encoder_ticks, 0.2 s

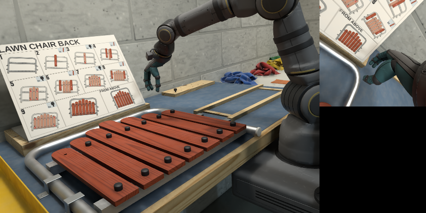R joints -50 11 -36 96 -12 41 32, 530 117 102, -1 0 -100, 99 -15 -1, 34, tips 13 16 104, 20 62 106, 6 63 105. Torso joints 429. Base. Camera -165 706 289, 72 -63 -27, -68 -73 -10
1475,2176,1634,3144,1913,2520,2408,34,13,16,104,20,62,106,6,63,105,429,0,0,2048

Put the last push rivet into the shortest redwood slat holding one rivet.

1619,2239,1644,3074,2046,2509,2238,34,13,16,104,20,63,106,6,63,105,429,0,0,2048
